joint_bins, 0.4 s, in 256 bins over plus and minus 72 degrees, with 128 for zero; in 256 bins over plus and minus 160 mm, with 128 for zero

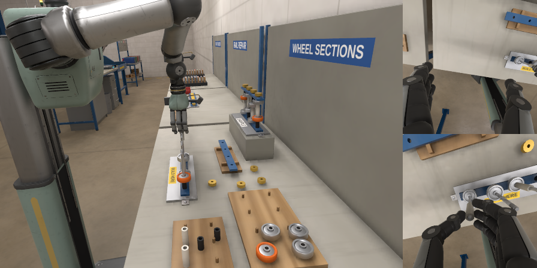R joints 105 0 -111 106 -66 8 -59, 406 56 156, 1 -1 -100, -27 -96 1, 12, tips 0 -16 145, 23 13 146, 0 14 147, -23 13 147. L joints 147 57 -140 125 -75 23 -121, 425 331 301, 1 0 -100, 0 -100 0, 126, tips 0 76 145, 23 -74 147, 0 -74 147, -23 -74 147. Torso joints 845. Base. Camera 332 -915 488, 15 93 -35, 98 -17 -5

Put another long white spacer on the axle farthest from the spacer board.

118 125 120 122 133 119 124 18 128 128 128 128 128 128 128 128 128 128 128 128 128 128 128 128 128 128 128 255 128 128 128 128 128 128 128 128 128 128 128 128 128 128 128 128
